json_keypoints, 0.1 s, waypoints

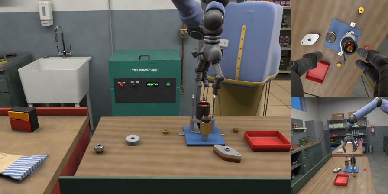R 688 74 240, 1 0 -100, -64 -77 -1, 79, tips 0 -51 176, 15 50 178, -15 50 178. Base. Camera 1693 437 578, -78 -53 -34, -56 83 -2
{"arm": {"points": [686.4, 73.1, 360.3, 719.3, 111.5, 240.7, 655.9, 35.5, 239.8], "thumb": [0.0, -51.4, 176.2], "index": [15.2, 49.9, 178.0], "middle": [-15.2, 50.1, 177.8]}, "base": [0.0, 0.0, 0.000]}

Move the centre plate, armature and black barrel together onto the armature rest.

{"arm": {"points": [673.8, 56.6, 353.2, 700.7, 98.7, 233.3, 647.1, 15.0, 233.1], "thumb": [0.0, -51.7, 176.2], "index": [15.2, 50.3, 178.0], "middle": [-15.2, 50.9, 177.7]}, "base": [0.5, -0.3, 0.000]}
